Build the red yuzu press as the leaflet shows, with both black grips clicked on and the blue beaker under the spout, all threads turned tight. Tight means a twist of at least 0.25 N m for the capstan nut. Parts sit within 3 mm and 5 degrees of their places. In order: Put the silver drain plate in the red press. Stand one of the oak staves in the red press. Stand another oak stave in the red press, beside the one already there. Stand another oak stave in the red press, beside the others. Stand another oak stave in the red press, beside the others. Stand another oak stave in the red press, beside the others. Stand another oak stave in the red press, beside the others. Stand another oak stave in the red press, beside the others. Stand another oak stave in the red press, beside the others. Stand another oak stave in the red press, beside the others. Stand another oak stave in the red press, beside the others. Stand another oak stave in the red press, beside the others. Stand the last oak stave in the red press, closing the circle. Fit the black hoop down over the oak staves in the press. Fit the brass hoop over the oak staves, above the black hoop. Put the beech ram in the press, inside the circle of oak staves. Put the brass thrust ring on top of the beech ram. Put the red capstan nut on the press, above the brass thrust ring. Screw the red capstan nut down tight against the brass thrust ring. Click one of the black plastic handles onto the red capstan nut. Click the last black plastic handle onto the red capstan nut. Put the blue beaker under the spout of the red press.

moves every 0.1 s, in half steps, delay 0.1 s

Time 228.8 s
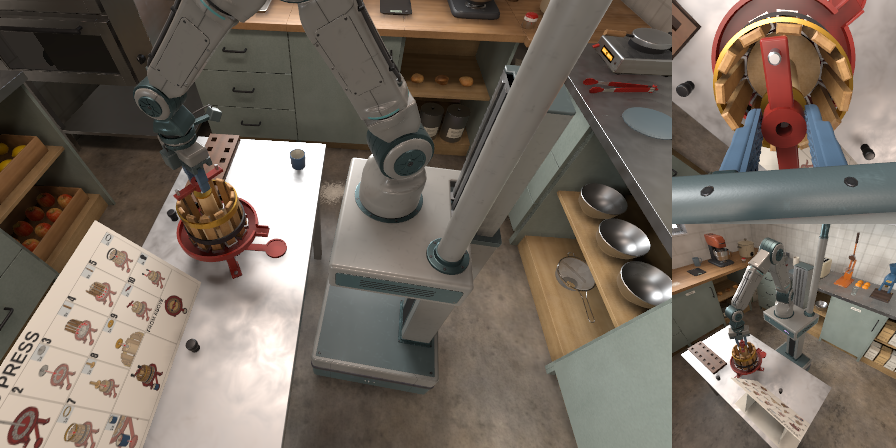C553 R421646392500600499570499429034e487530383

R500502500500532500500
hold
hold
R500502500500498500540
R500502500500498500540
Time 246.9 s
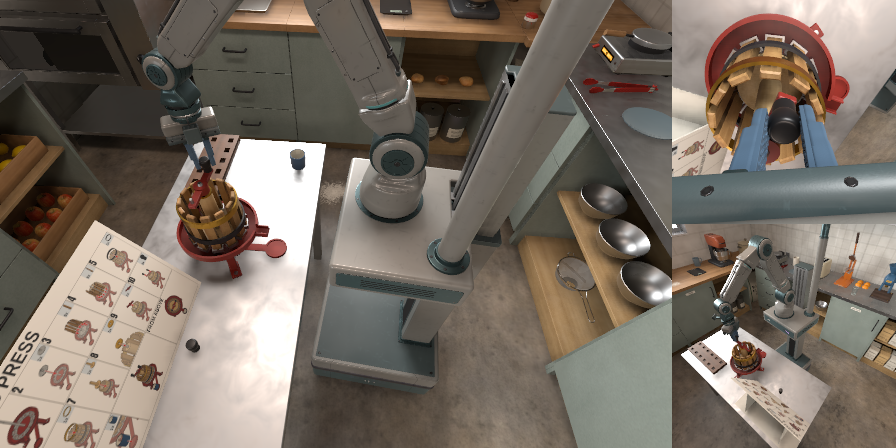C553 R422642406504599490593500538024e488530401

R500494500
hold
hold
R499494502500498500526
hold
hold
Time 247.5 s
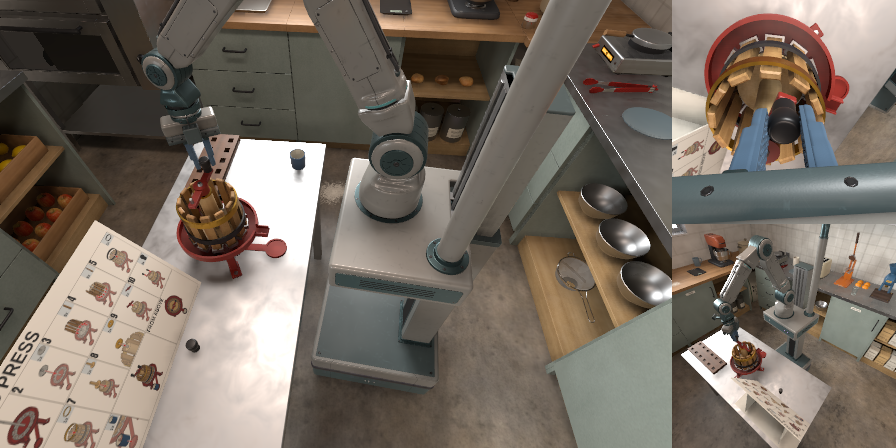C553 R422642406504599490592500538024e488530401

hold
hold
hold
R503500500
hold
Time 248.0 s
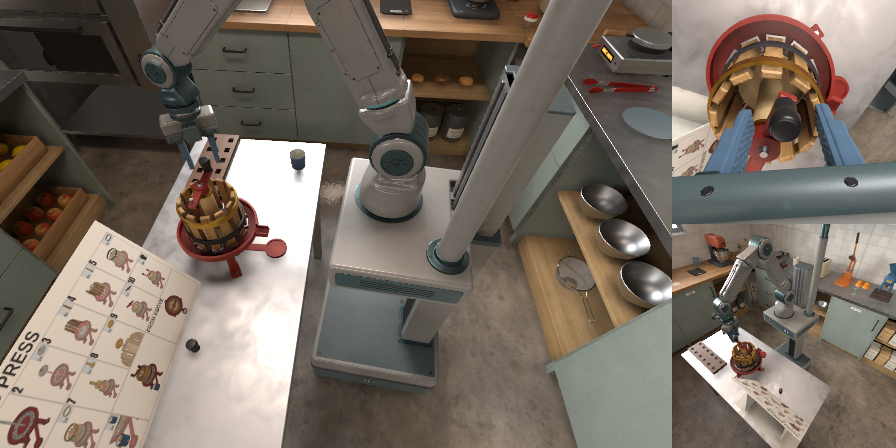C553 R421641406504599490592500539050e488529401

hold
hold
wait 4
R504474495
R509454486500498500500
R529474464502494501500
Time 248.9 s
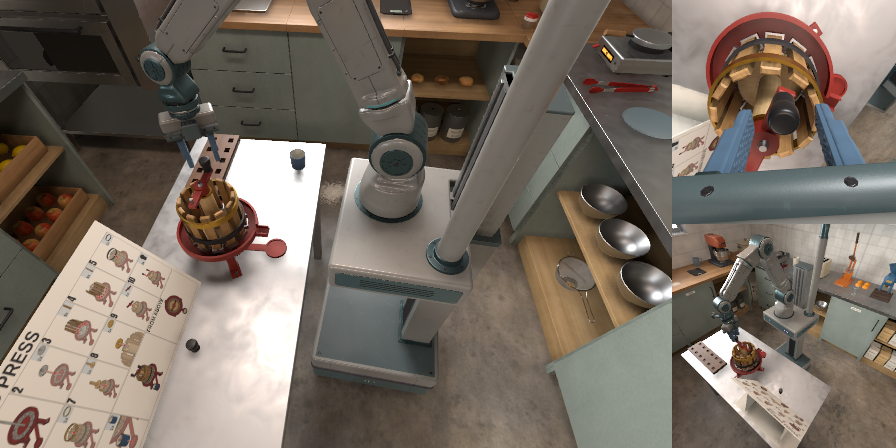C553 R422638405504599490592500539050e490529401

R546514440502488501500
R552538423502484501500
R545544418503482503500
R532548416502482504500
R520550411500480503500
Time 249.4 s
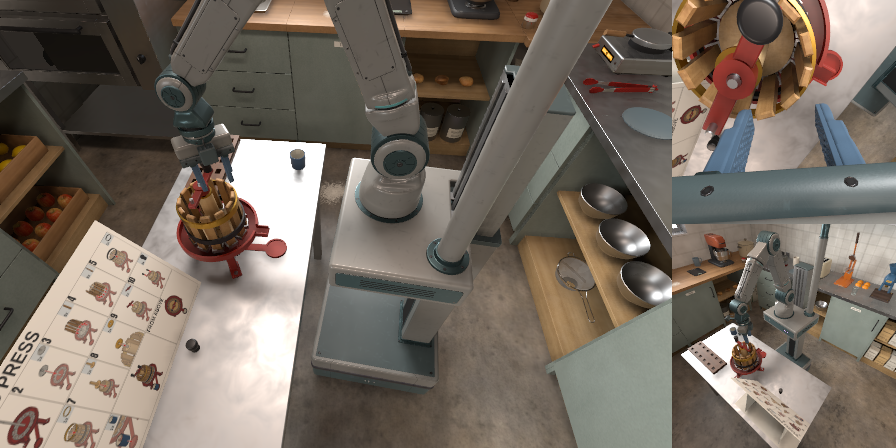C553 R433643388503600493587501550050e496525395

R506552410502480501500
R493550410502480501500
R482550411502480501500
R475552413502480504500
R471552415502480504500
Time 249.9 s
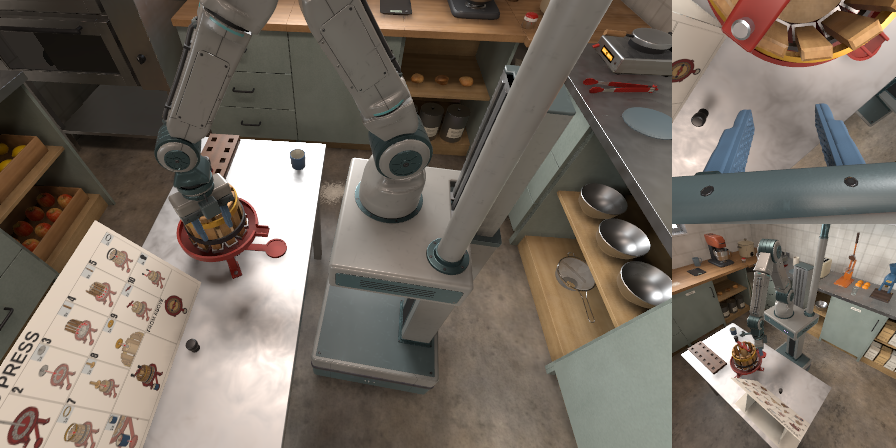C553 R433657364503600495576501565050e486530386

R470550414502480501500
R467550414502480501500
R467550414503480503500
R467550414502480504500e455552451
R467550414500480503500e458556450
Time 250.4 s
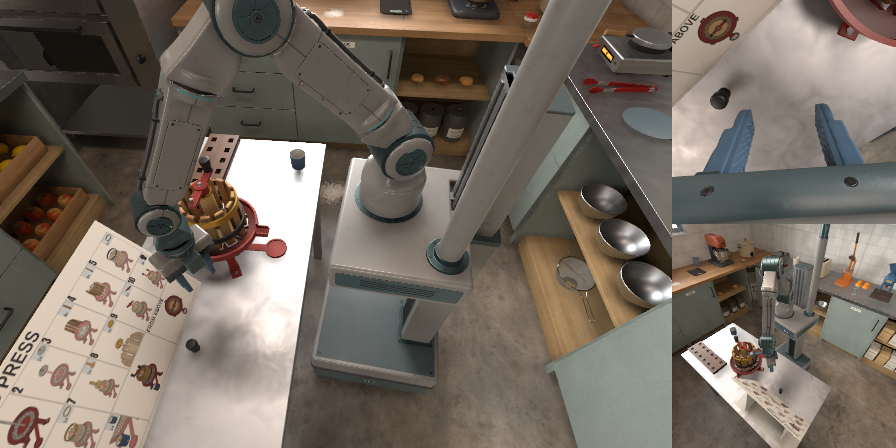C553 R425671340502600498562500578050e472542371

R467550417502482501500e462560446
R467554420503482503500
R473564432500484503500
R479574450500488503500
R489566473
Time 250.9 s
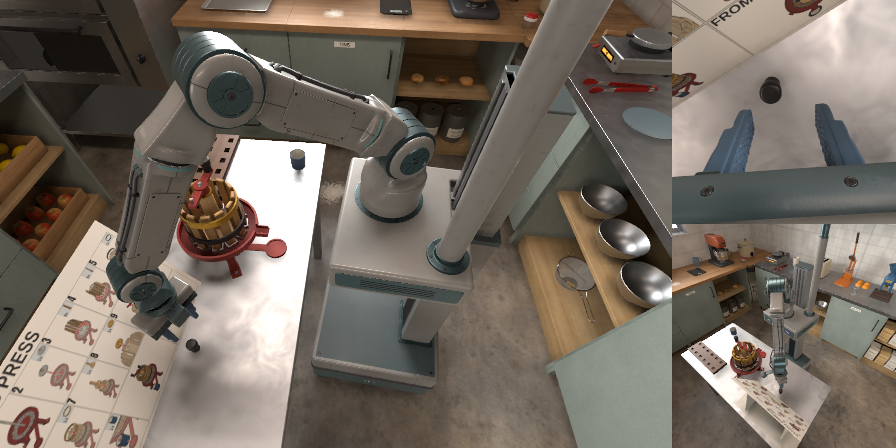C553 R417687320501600500549500587050e462559357

R498550490500498500500
R502526501
hold
R499500502
hold
R500504500
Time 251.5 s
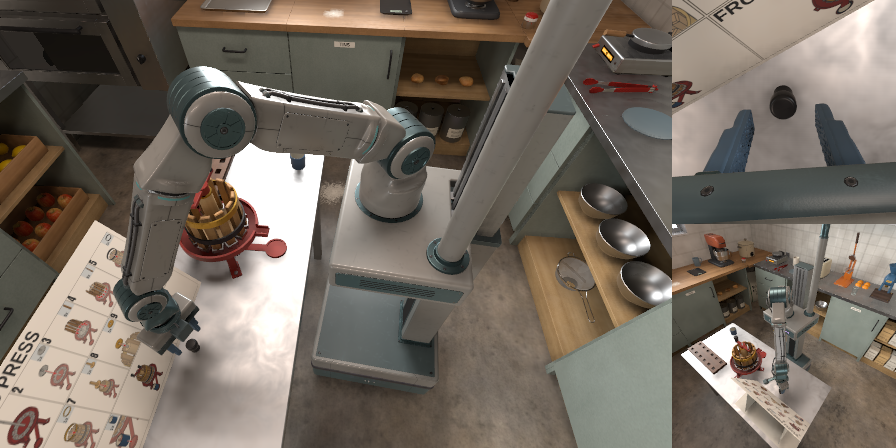C553 R416696317501600500548500588050e458568353

R503524500
R503544500
R501548498
R500540497
R501524498
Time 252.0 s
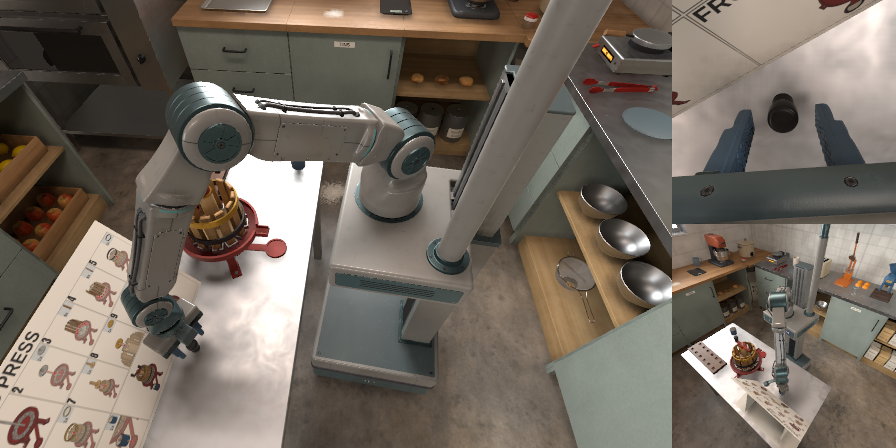C553 R416703317501600500548500588050e456574351

hold
hold
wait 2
R500500500500500500460
R500500500500500500460
R500500500500500500460
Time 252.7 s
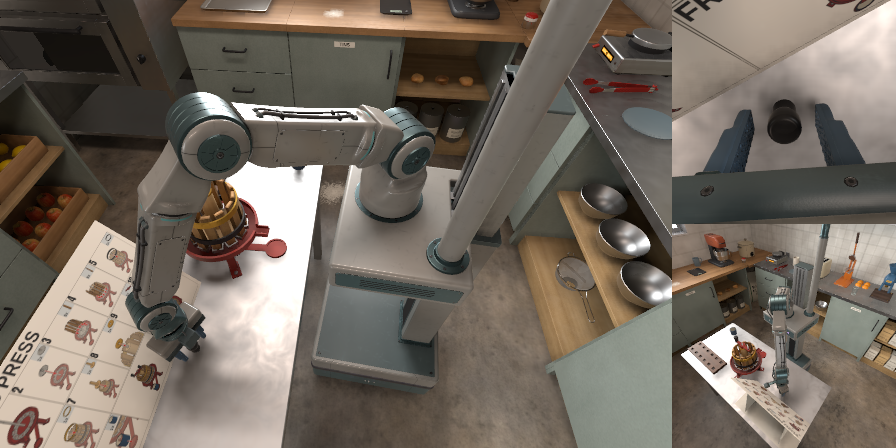C553 R417706317501600500548500588050e456576350

R500500500500500500475
R502496501
R502476507
R503454515
R504436534
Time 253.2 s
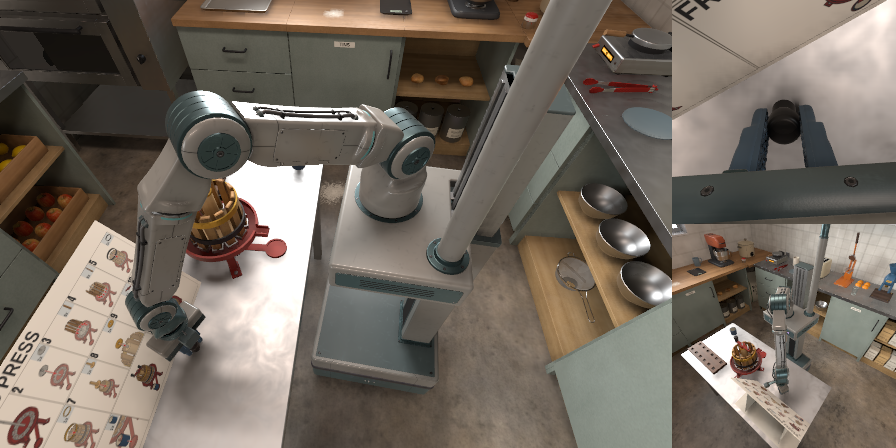C553 R417705317501600500548500588024e456574351

R506426553500500500500
R507420562
R508418563
R508418563
R508418563
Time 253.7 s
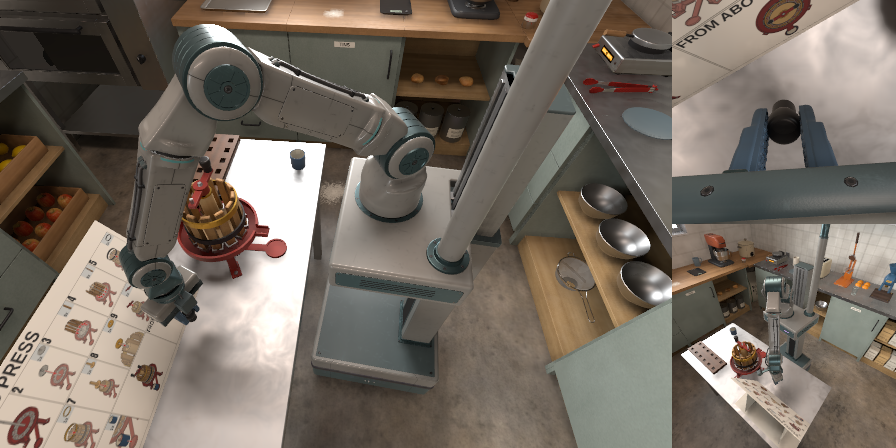C553 R418685330500600500548500588024e462557362

R510418564
R508420563
R507420565500502500500e544448556
R507420565
R508418563
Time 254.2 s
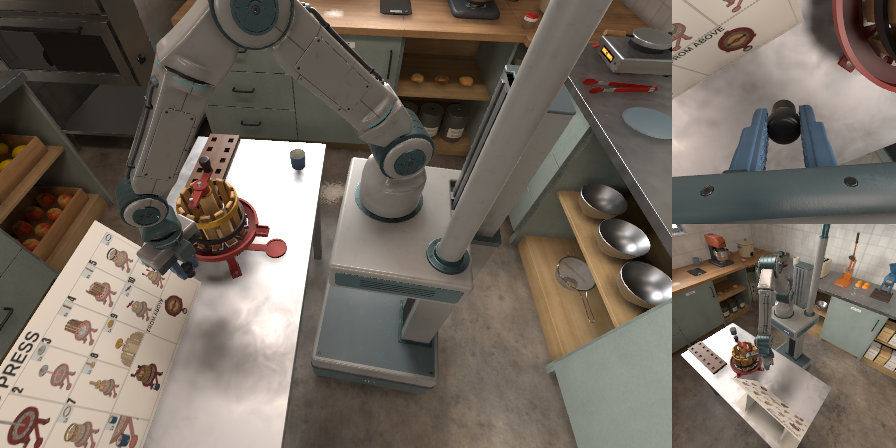C553 R420663348500600499548501588024e473540377

R508418563
R508420563
R506424566
R499438574
R491456578
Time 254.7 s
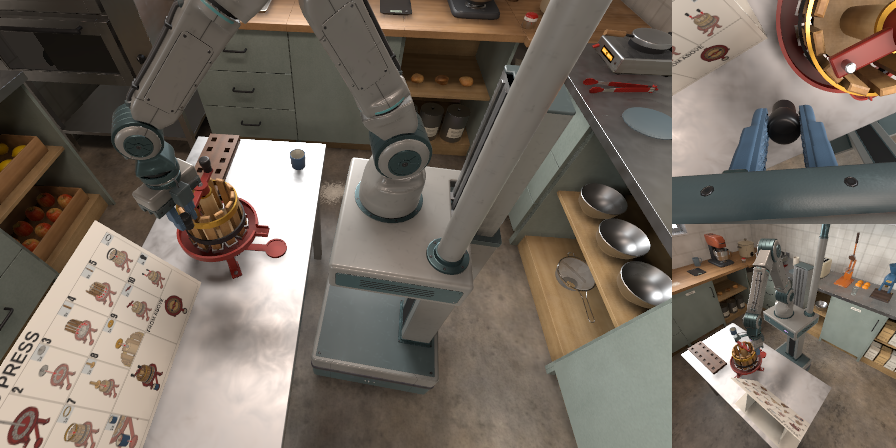C553 R422641365500600499548501588024e488529388

R490482564
R492502542
R494508521
hold
hold
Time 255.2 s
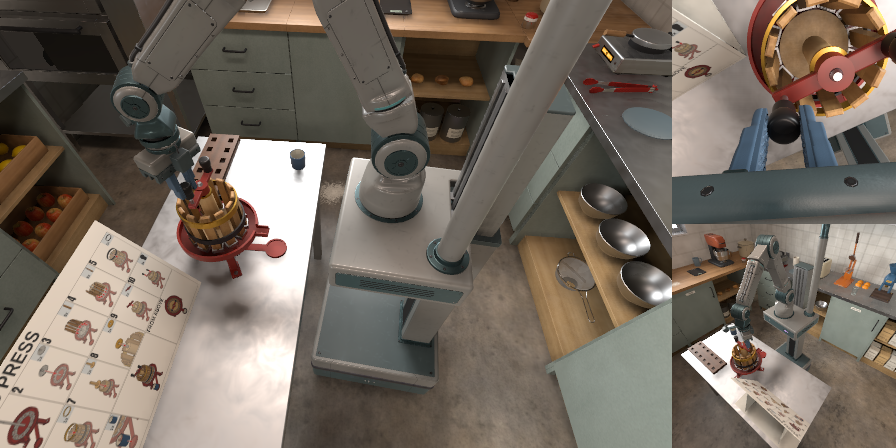C553 R419637379500600499548501588024e490528393

hold
R501508498
R501516498
R500518500
R500516500
R500516500
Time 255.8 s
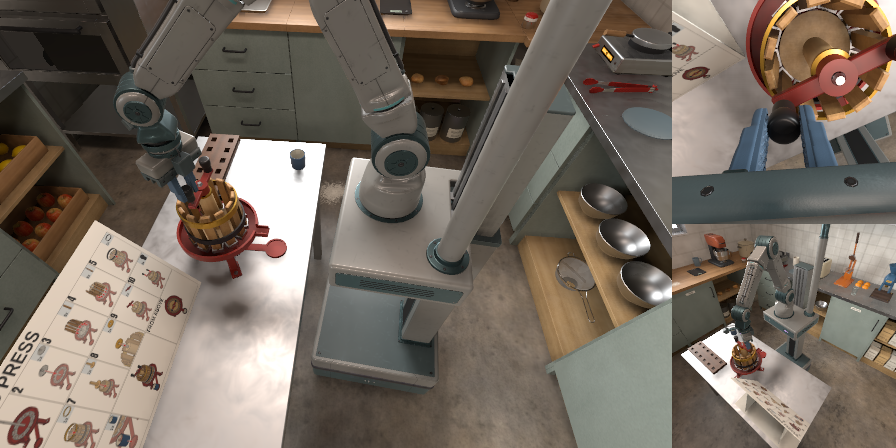C553 R419639379500600500548500588024e489528392

R500514500
R500508500
hold
hold
R500508500
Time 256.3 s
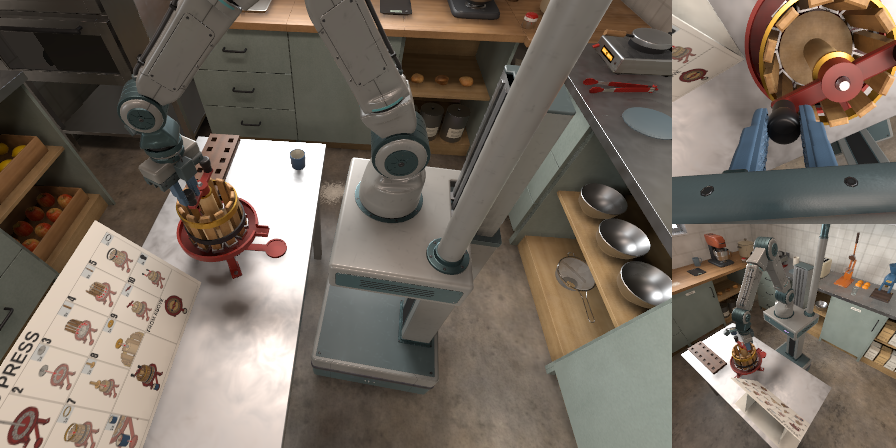C553 R419642379500600500548500588024e488529392

R500514500
R500518500
R500522500
hold
hold
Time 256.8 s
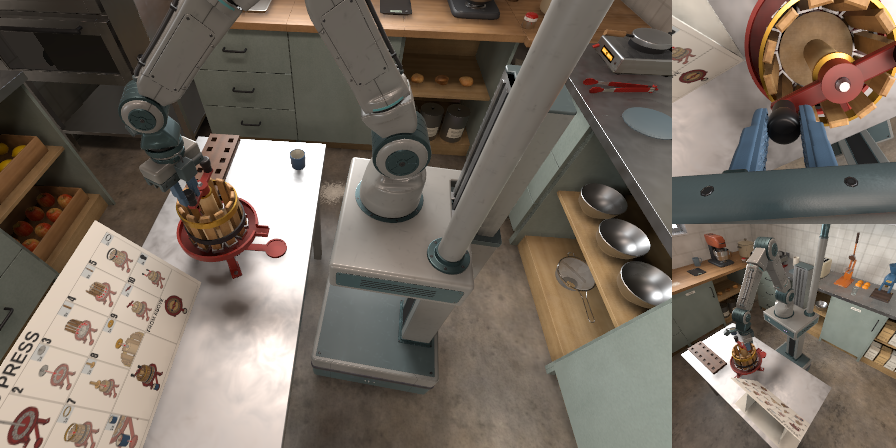C553 R419642379499600500548501588024e487529392

R500514500
R500506500
R500500500
R500494500
hold
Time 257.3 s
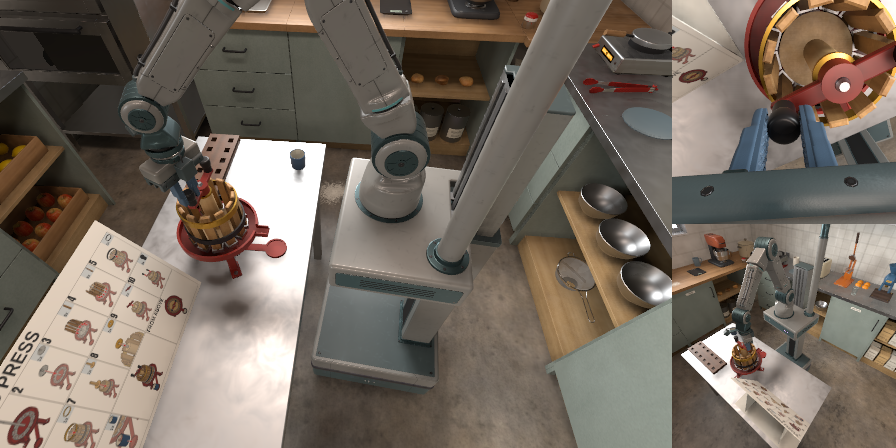C553 R419642379500600500548500588024e487529392

hold
R500494500500500500526
hold
hold
hold
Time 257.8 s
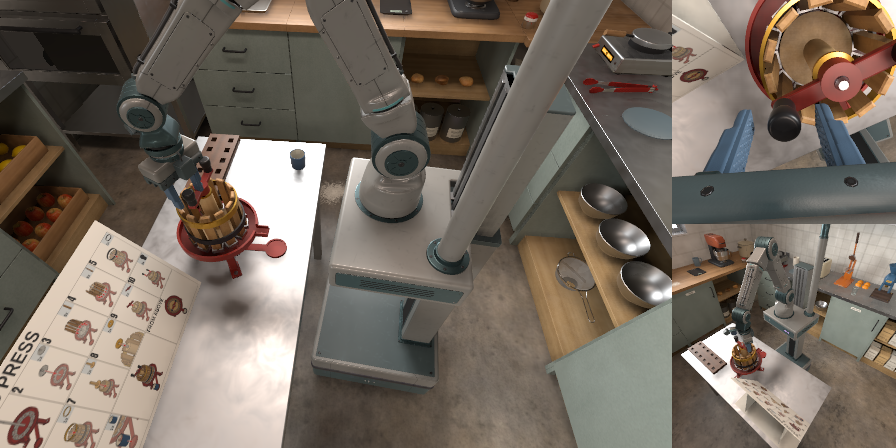C553 R419642379500600500548500588050e488529392

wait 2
R500468500500500500530
R504440501500502500500
R526442513500504500500
R548468526500508500500
R568504540500512500500
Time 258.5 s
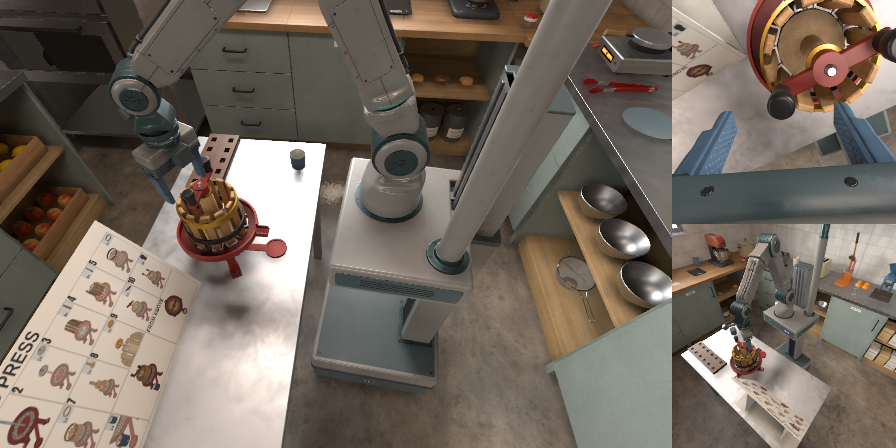C553 R421633380500600500549500587080e494526392

R582534548501514498500
R584548555501516498500
R578552563500516500500
R569554571500516500500
R561556577498518499500
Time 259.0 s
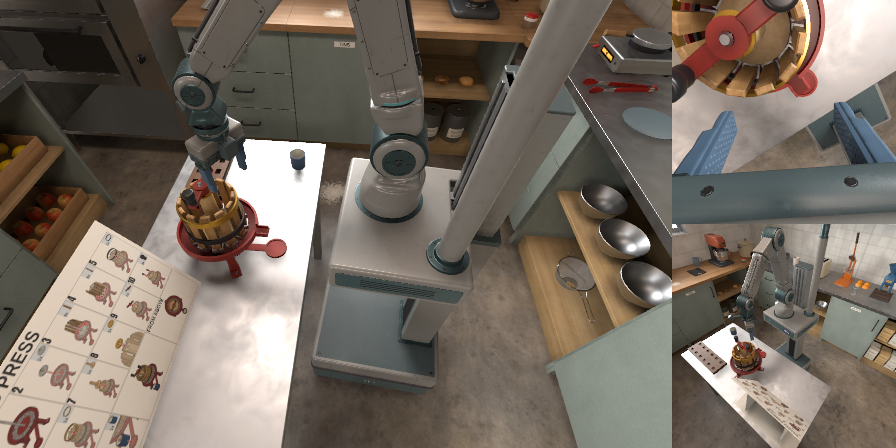C553 R439639391500600500559500581080e506521395

R550556584498518499500
R541556590500518500500
R533556593501516498500
R529556595501516498500
R524554597502518501500
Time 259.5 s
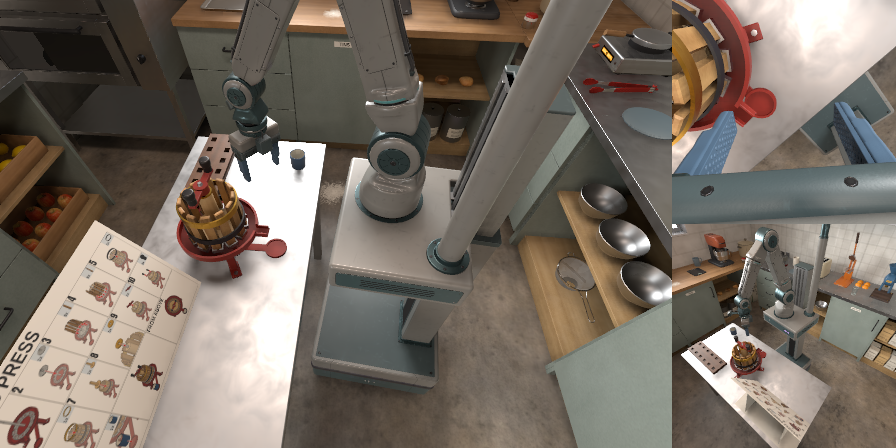C553 R454656416500600499572501569080e501524403

R523554596502518501500
R522554597500518500500
R522556597500518500500
R522556597501516498500
R523554596503516500500
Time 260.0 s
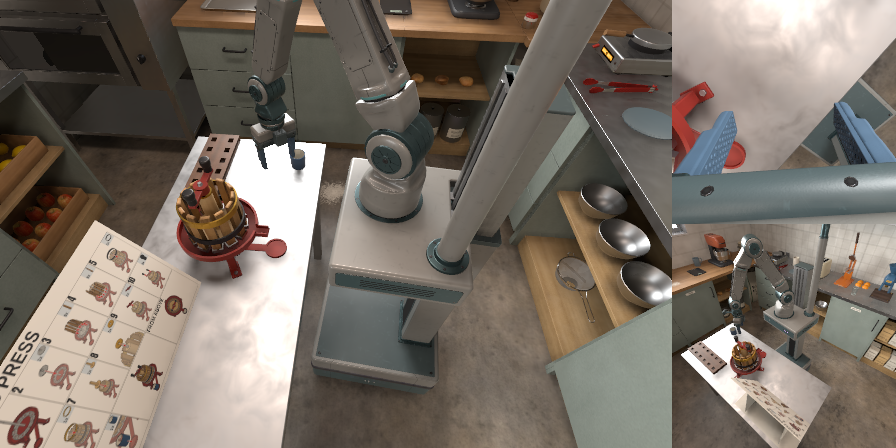C553 R459671442500600499583501556080e491533421

R520554596502518501500
R523554596500518500500
R523554596500516500500
R521552592502516501500
R518542573502514501500
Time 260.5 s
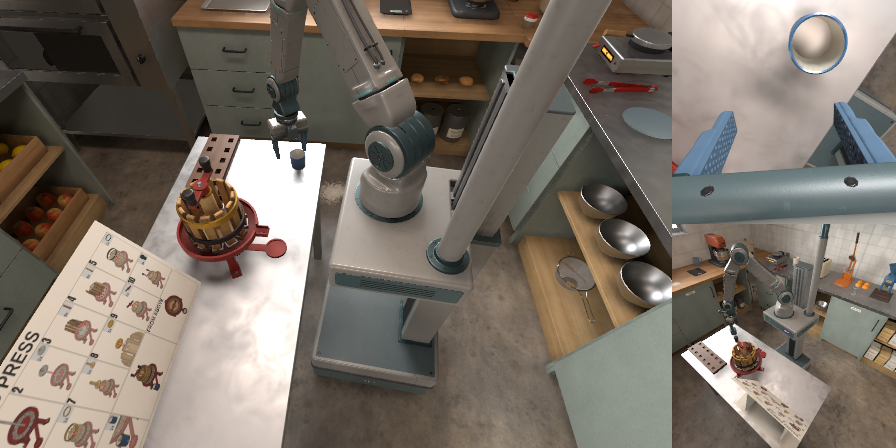C553 R465686468500600499590501543080e488546442

R513528551500510500500
R505514525
R501504508
hold
hold
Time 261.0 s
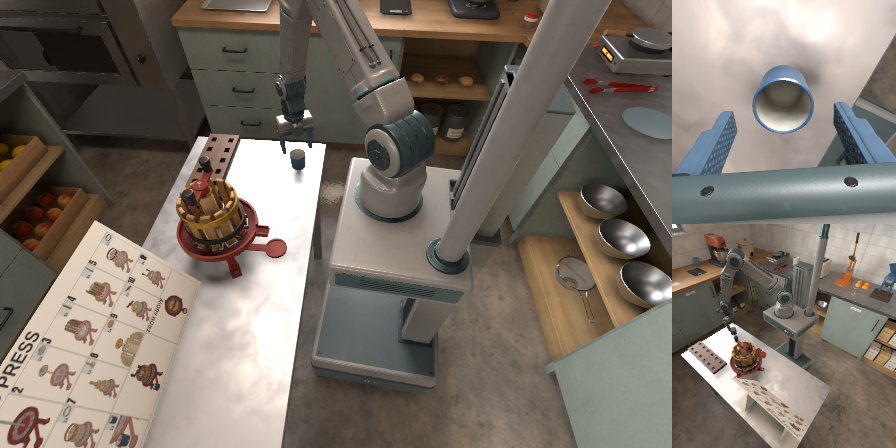C553 R467692480500600499593501536080e489553451

hold
R500524500
R500550500
R498556499
R498544499
R500524500
